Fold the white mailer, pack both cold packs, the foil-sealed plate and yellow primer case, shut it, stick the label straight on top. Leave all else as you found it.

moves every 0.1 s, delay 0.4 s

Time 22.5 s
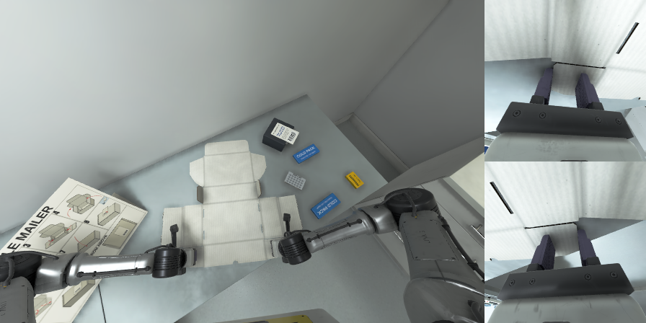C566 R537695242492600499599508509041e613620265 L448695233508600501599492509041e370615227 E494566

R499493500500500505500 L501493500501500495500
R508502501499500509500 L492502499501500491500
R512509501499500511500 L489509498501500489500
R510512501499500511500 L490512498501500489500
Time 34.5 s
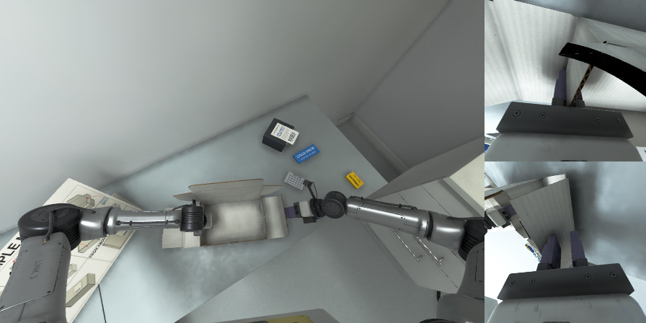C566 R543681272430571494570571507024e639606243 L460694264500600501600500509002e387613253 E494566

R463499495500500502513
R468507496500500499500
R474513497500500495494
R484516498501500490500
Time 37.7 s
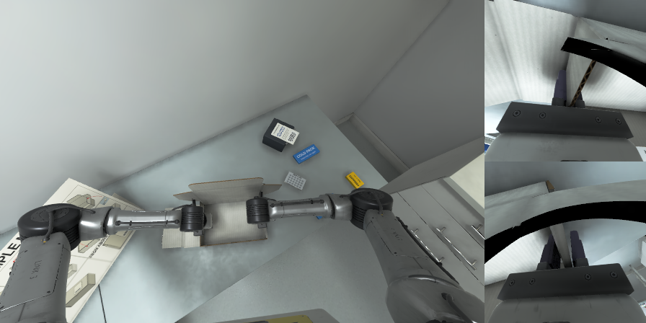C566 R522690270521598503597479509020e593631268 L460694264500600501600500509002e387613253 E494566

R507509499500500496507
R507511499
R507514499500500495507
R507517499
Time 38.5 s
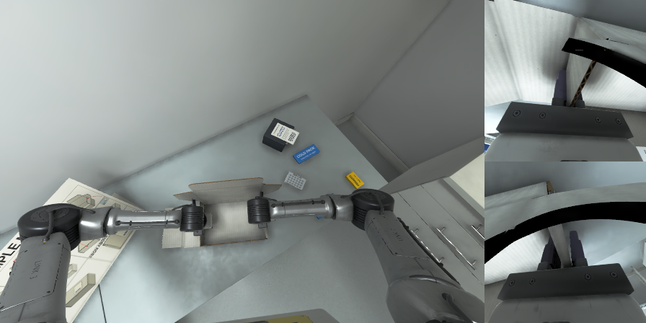C566 R522691270519598503598481509019e594632267 L460694264500600501600500509002e386613253 E494566

hold
hold
hold
hold
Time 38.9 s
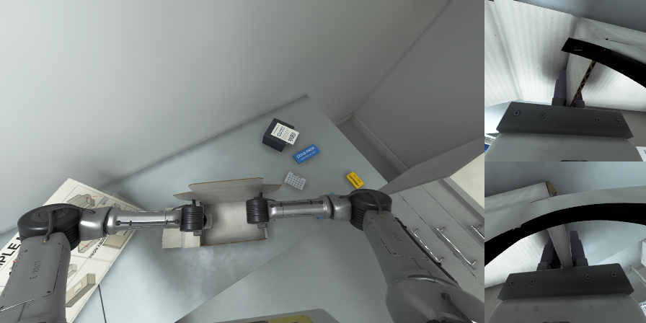C566 R522692270521598503597479509020e593632267 L460694264500600501600500509002e386613253 E494566

hold
hold
hold
R503507498499500497492 L500503499
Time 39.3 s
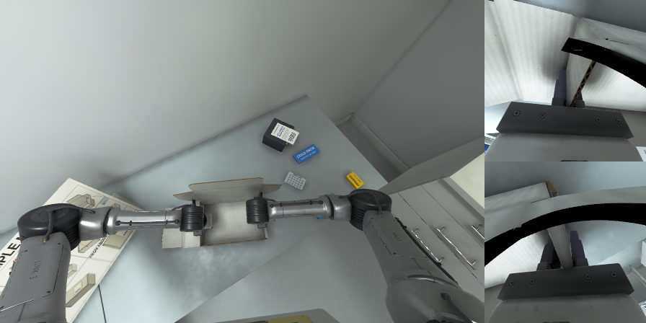C566 R522692270521598503597479509020e593632267 L460694264500600501600500509002e386613253 E494566

R501502498 L502502499
R508501499 L508502499
R516501500500500497500 L517502500
R525501501 L525502501
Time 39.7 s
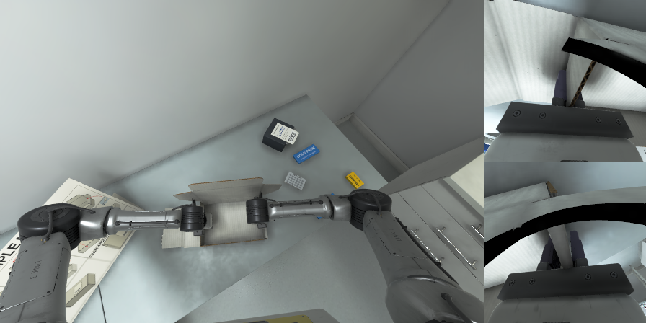C566 R522692270521598503597479509020e593632267 L460694264500600501600500509002e386613253 E494566

R527501502 L528502502
R525502502 L525502502
R521502501e514492499 L521502502
R514502500 L514502501
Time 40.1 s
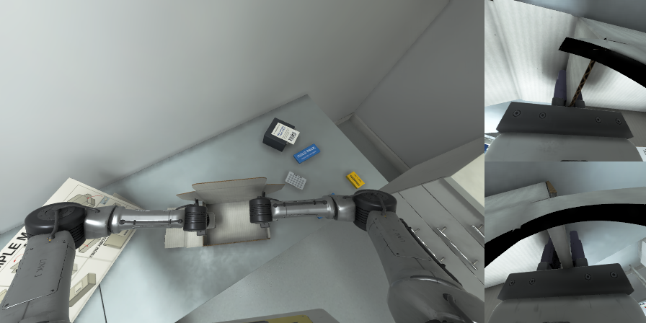C566 R526692270521598502597479509019e595631267 L464693264500600500600500510002e389614255 E494566

R508501500
hold
hold
R501502499 L502501499499500500515
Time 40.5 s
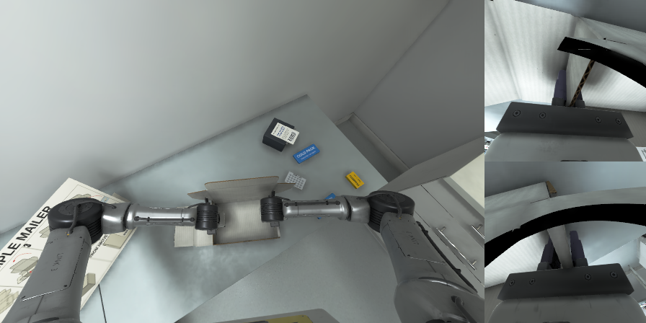C566 R534692271521598502597479509019e603628265 L472694265500600500600500510002e396618258 E494566

hold
R500502499 L502500500
L501497499499500500511
L499486500e497491505
L497473500500500500500e493485507
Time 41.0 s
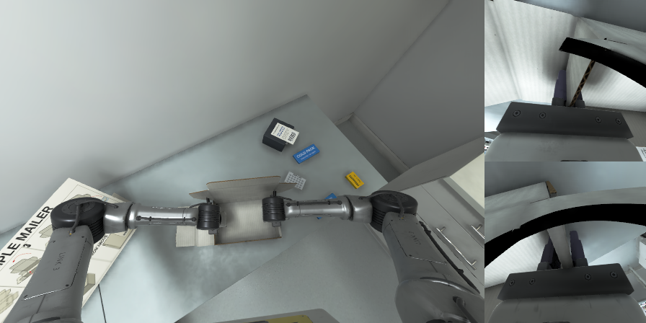C566 R535692271521598502597479509019e605627265 L473694265500600500600500510002e397618258 E494566

L495459500500501499500e487479506
L490454499500501497494e478476500
R501502499 L476465497501500490500e460475481
L462482496502500484500e444474460
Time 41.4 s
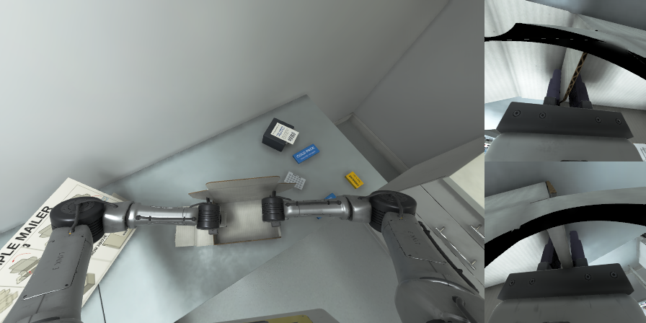C566 R535692271521598502597479509019e604627265 L473690264500600500600500510013e396615260 E494566

L453493495502500481500
L452498495501500480500
L452505495501500480500
L452512495502500481504
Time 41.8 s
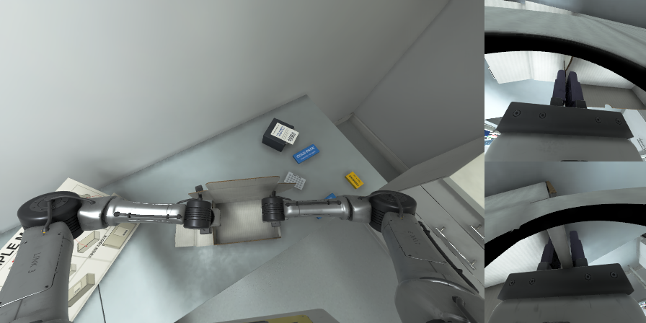C566 R535692271521598502597479509019e604628265 L469674264507600501599493509005e386607258 E494566

L456517495502500483504
L459520496501500485504
L469523498501500486500
L482528499502500486500
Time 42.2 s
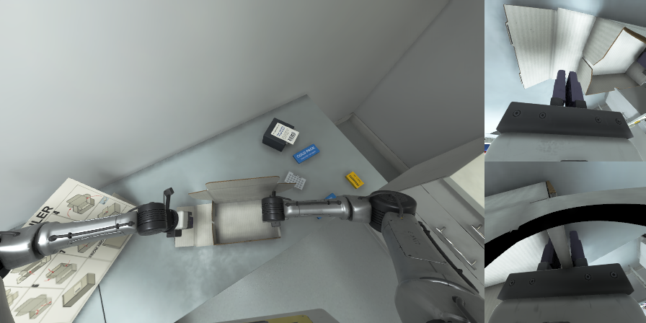C566 R534692271520598502597479509019e604627265 L449673262535594502593465508005e364596234 E494566

L498528500502500488500
L509523501502500491500
L516511502501500493503
L521497501500500494506e504507506
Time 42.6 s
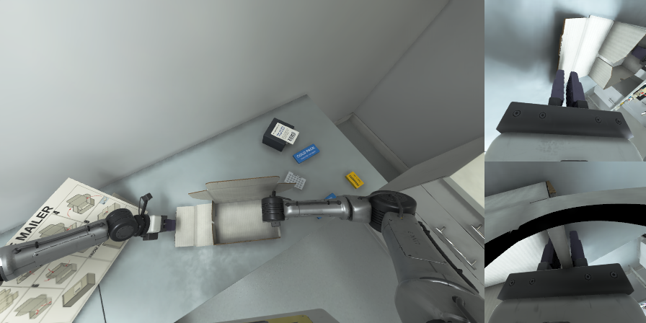C566 R534692271520598502597479509019e604627265 L432681261555583504583445508008e357590221 E494566

L530488502500501494500e504502512
L538487503501501495523
L545488503
L548490503500500499540
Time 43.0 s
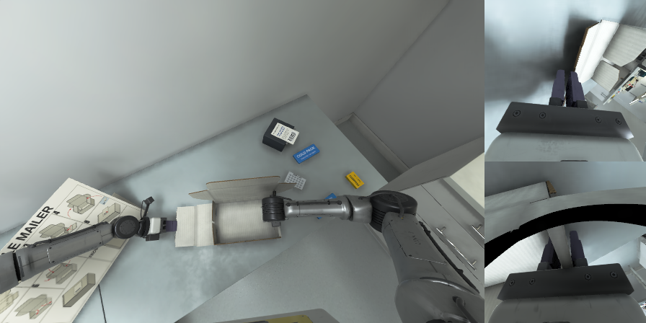C566 R535692271520598502597480509019e605627265 L432690261566575506574434507007e359597220 E494566

L543491502500500501529
L534486502500501501519
L532485502
L534490503
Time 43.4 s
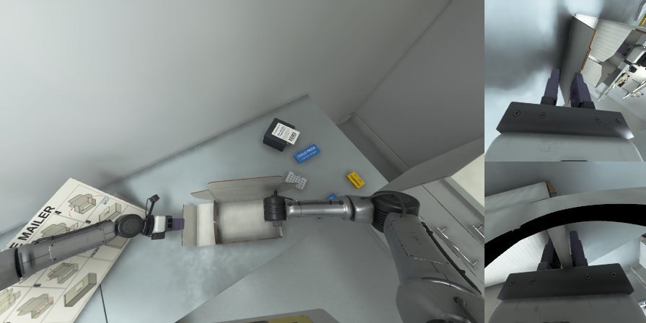C566 R535692271521598502597479509019e606627265 L442683262571570507570429507029e360596224 E494566

L538494503500500499500
L539496503500500497509
L536503502500500499500
L529512502500500503493
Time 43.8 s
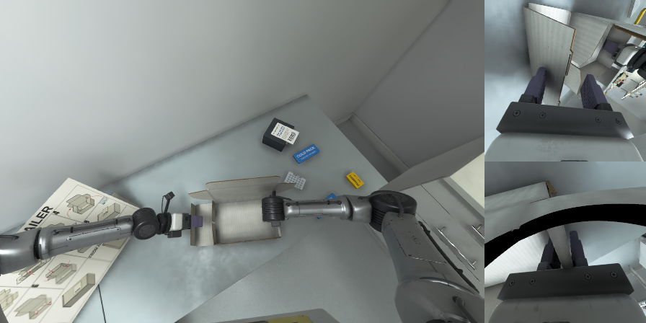C566 R534692271521598502597479509019e604627265 L460677263571571506570429506060e366598237 E494566

L520516501499500508500
L511514501499500512500
L504512501499500514500
L500510500499500515492
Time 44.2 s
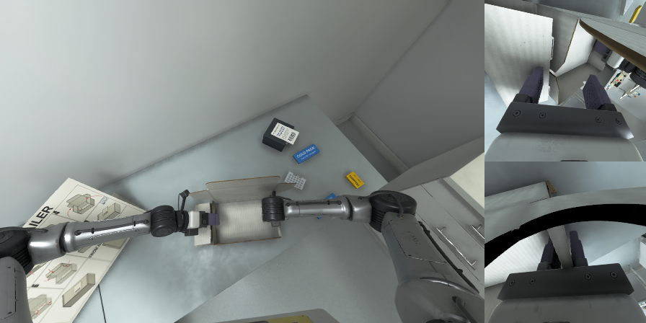C566 R534692271521598502597479509019e604627265 L473676265571570506569428506069e371606239 E494566

L498509500499500515500
L498507500499500514492e512503513
L497506500498500514500e512501514
L497505499498500513492e512502513
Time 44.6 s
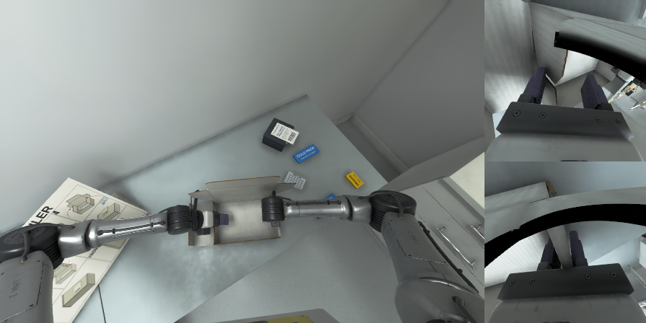C566 R534692271521598502597479509019e604627265 L479682265560580505580440507062e378615242 E494566

L497505499499500512500e512502511
L496505499499500512492
L496504500499500512500
L497504499499500512494
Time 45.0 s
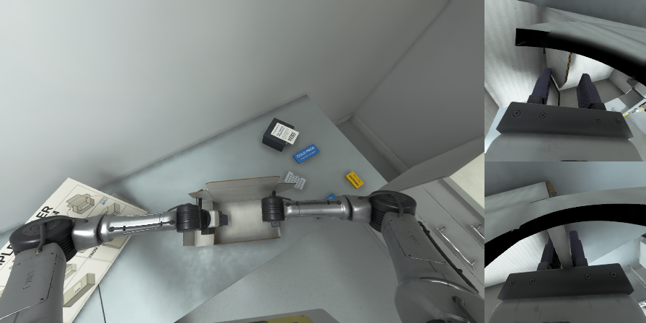C566 R534692271521598502597479509019e604627265 L478686265542591504590458508046e384616247 E494566

L497503499499500511500
L497503499499500511500
L497502500499500511500
L499502500499500511500
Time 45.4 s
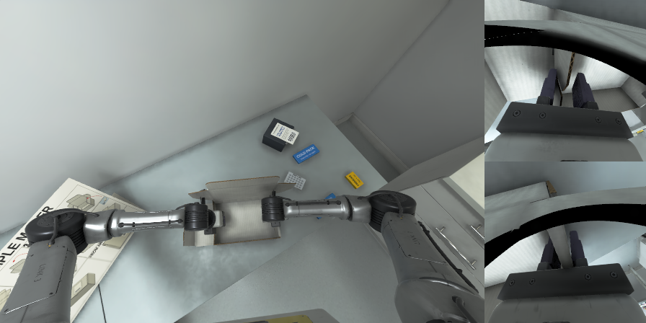C566 R534692271521598502597479509019e604628265 L477688265525597502596475509030e388617252 E494566

L497502500499500511500
L495503499499500511497
L494503499499500511497e512499510
L494503499499500510500
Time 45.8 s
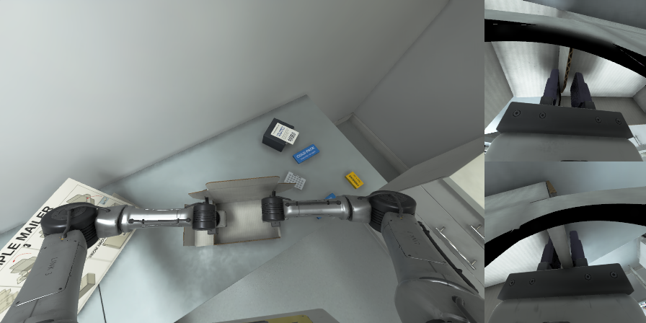C566 R534692271521598502597479509019e604628265 L476689265509600501599491509024e394619256 E494566

L495503500499500511500
L494503499498500511492
L495503499499500509500
L493504499499500506495
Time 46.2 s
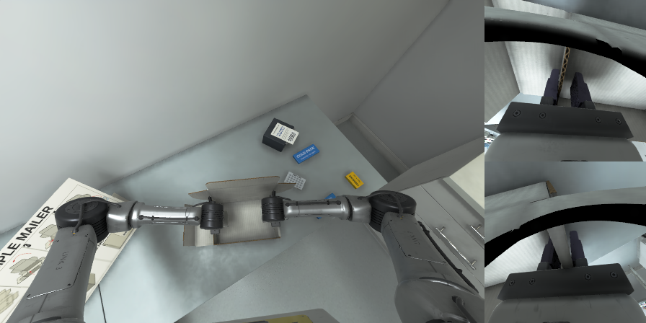C566 R534692271521598502597479509019e604628265 L474690264493600500599507509020e399619260 E494566

L494505499
hold
hold
L498505499500500503511
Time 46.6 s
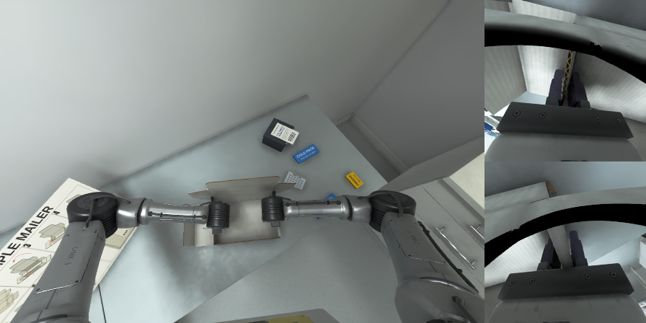C566 R534692271521598502597479509019e604628265 L472691264479598498597521509014e404620262 E494566

L500503500500500502500
L502501500
L503500500500500502500
L502498500500500501500
L502489500500500497500
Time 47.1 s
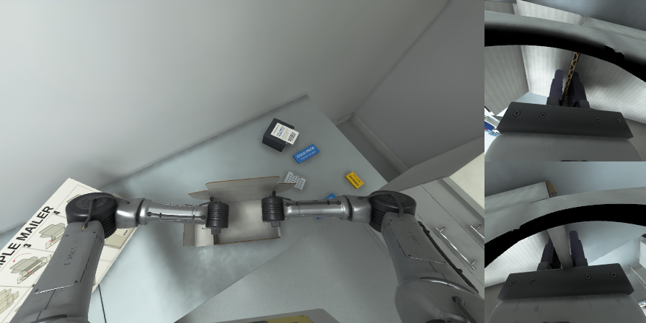C566 R534692271521598502597479509019e604628265 L471691264479598498597521509012e403619262 E494566

L502479500501500493500
L502468500501500490500e480484500
L499462499501500487507e473480497
L488464499501500485500e461477486
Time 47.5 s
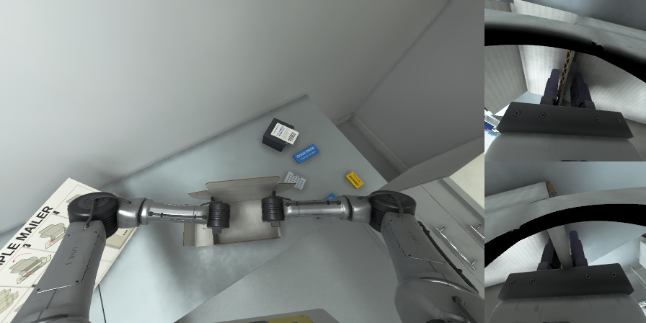C566 R534692271521598502597479509019e604628265 L472691264479598498597521509023e404620262 E494566

L475471497501500484500e450475473
L463481497501500484500
L457489496501500484500
L457496495502500486500
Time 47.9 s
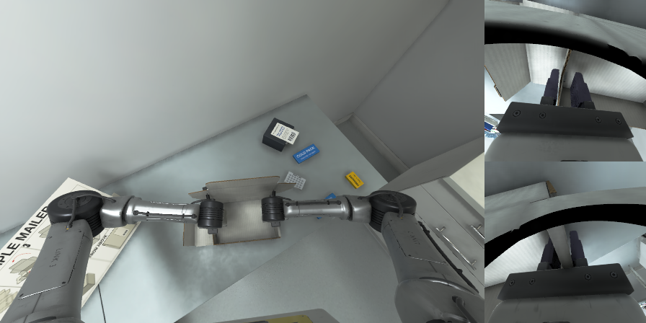C566 R534692271521598502597479509019e604627265 L472678264492600500599508509023e396613262 E494566

L461502495502500488500
L469506497501500490500
L476507498500500492500
L487505499
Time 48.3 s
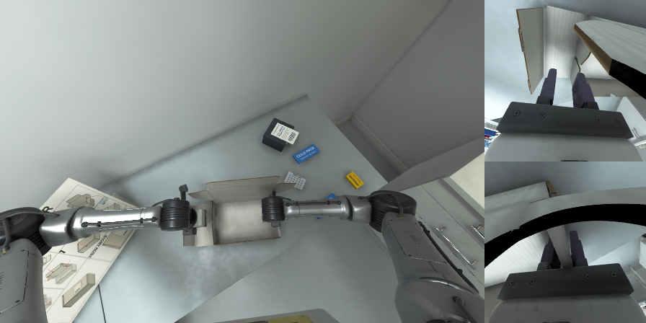C566 R534692271521598502597479509019e604627265 L458669263516599501598484509030e374603246 E494566

L495503499
L500501500
L500500500500499500500
hold
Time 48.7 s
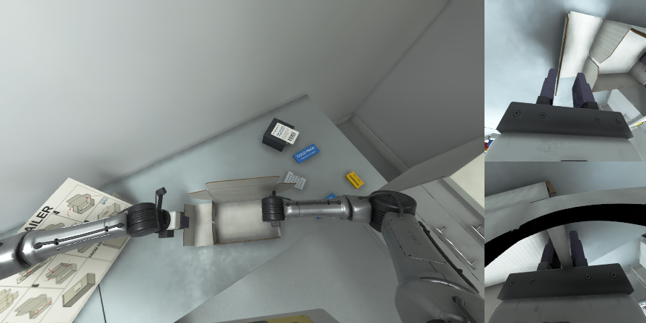C566 R534692271521598502597479509019e604627265 L445671262530595503595469508030e362595230 E494566

hold
L503508500500500500495
L505515501
L506520501500501501500e508510510
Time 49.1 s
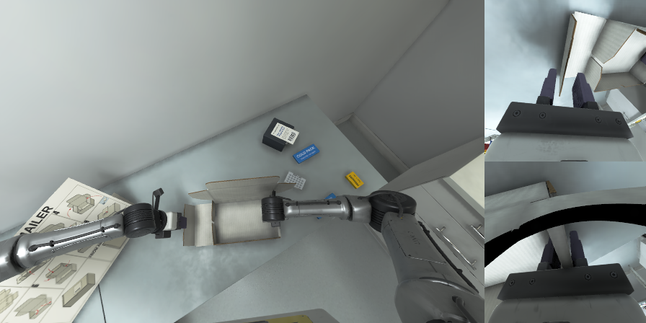C566 R534692271521598502597479509019e604627265 L443671262531595503595468509030e361595229 E494566

L506520500
L506518500500500500495
L505514500
L502508501
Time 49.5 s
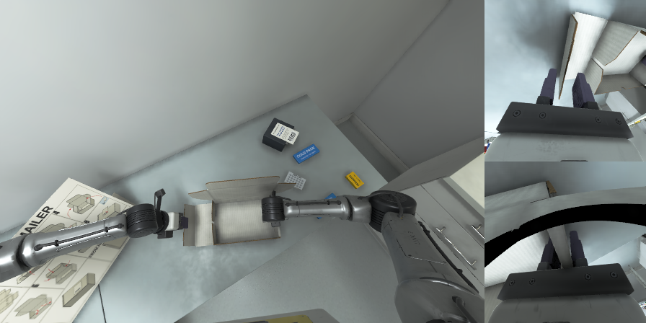C566 R534692271521598502597479509019e604627265 L445674262532595503594468509029e362597230 E494566

hold
L500500499
L500499499500500500495
hold
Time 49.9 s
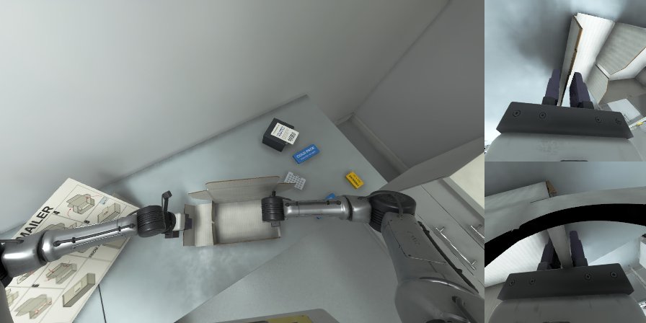C566 R534692271521598502597479509019e604628265 L447682262531595503595469509020e365601233 E494566

L500500500500500500495
hold
L500500500500500500497
hold
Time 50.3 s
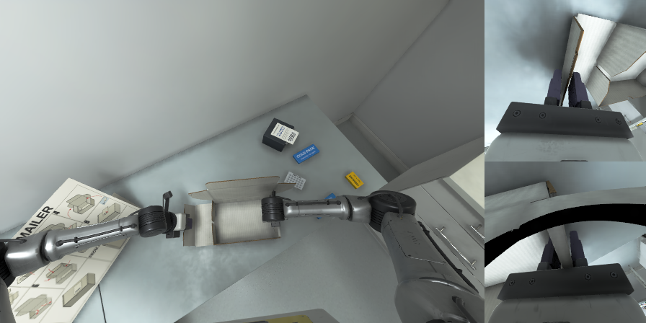C566 R534692271521598502597479509019e604628265 L447683262531595503595469509015e365602233 E494566

L500500500500500500497
hold
L502499500500500501500
L503496500500500503500
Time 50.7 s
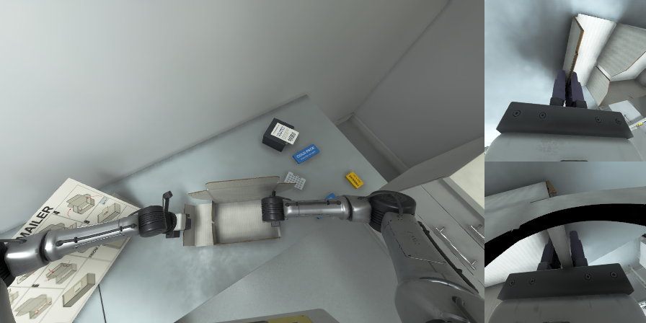C566 R534692271521598502597479509019e604628265 L447683262531595503595469509004e365602233 E494566

L505492500500501505500
L506489501500501507505
L507487501500500508500
L509486501499500509500
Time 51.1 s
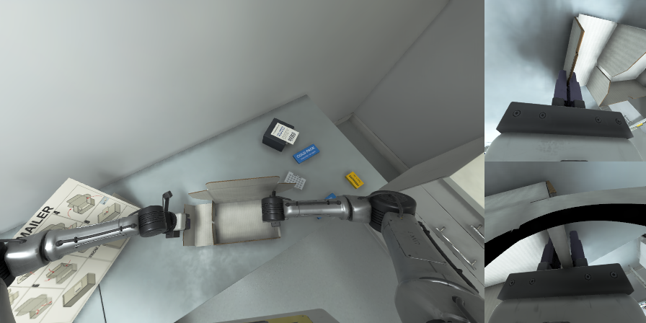C566 R534692271521598502597479509019e604628265 L447683262530595503595470509002e366602233 E494566

L511485501499500510500
L513485501499501511500
L514485501499501511500
L515486502499501511500e523502530
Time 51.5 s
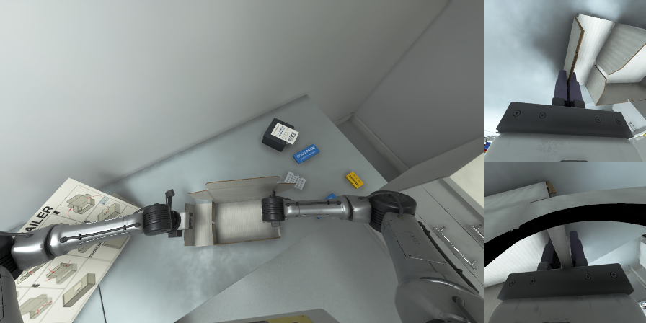C566 R534692271520598502597479509019e604628265 L449678262520598502598480509002e368602237 E494566

L516486502499501511500
L517488502499500511500
L518489501499500512500
L519491502499501512500
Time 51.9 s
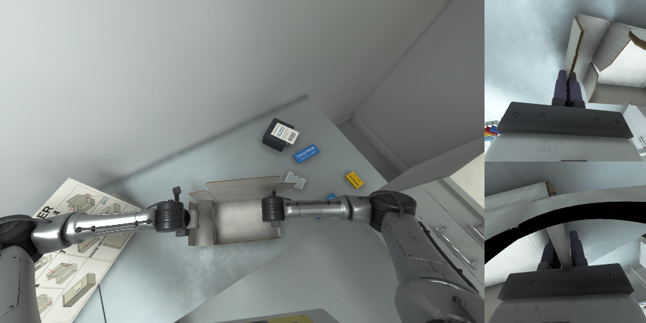C566 R534692271520598502597480509019e604628265 L453672263503600500600497509002e375604246 E494566

L519492502499501511500
L518493502499501510500
L514495501500501508500
L503499500500501501500
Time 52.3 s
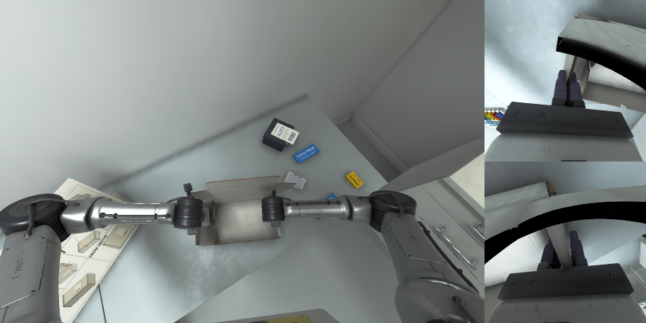C566 R534692271520598502597480509019e604628265 L460667263485599498598515509002e387606259 E494566

L492503499501501495500
L483506498501500491500
L481508498501500490500
L481510498501500489500
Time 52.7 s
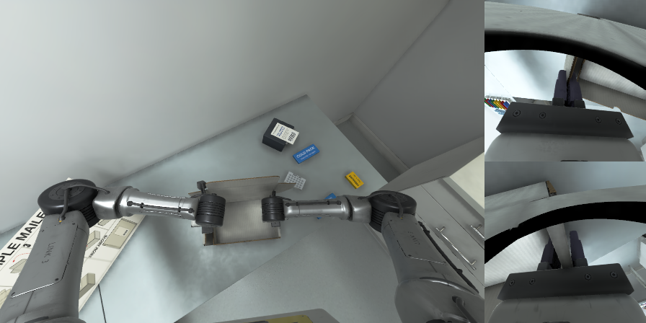C566 R534692271520598502597480509019e604628265 L467664264471596497595530509002e400608268 E494566

L482511498501500489500
L485510498501500490500
L489509499501500492515e481494483
L494506499
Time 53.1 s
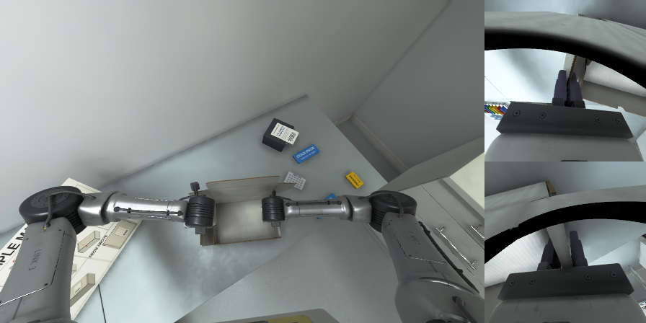C566 R534692271520598502597480509019e604627265 L462667264481598498598519509002e390607261 E494566

hold
L500500500
hold
L500500500500500499500
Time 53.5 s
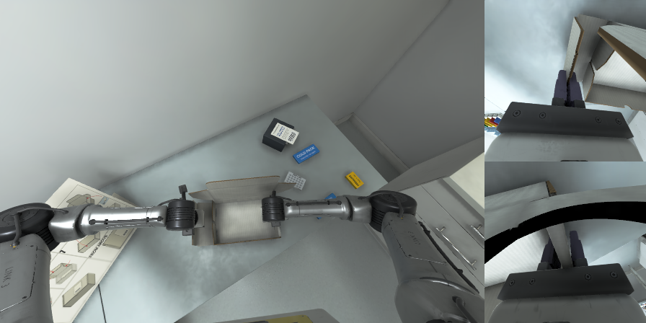C566 R534692271520598502597480509019e604627265 L455671263495600500599505509002e379605251 E494566

L500498500
L500488500
L499477500500500500495
L493476499500500495500
